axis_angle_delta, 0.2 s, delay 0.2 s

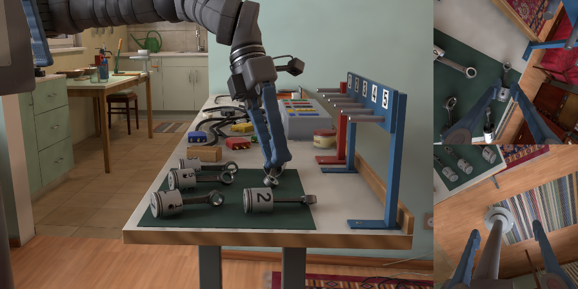R 400 -115 1125, 0 0 -100, 19 -98 0, 124. L 768 91 962, 42 -24 -88, 61 -64 47, 21. Camera 1047 -579 1165, -49 84 -24, 86 50 -2

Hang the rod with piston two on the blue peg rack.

right position: 0.0 0.0 0.0
left position: 0.3 -0.3 -0.9; rotation: -0.53 0.74 0.41 1.2
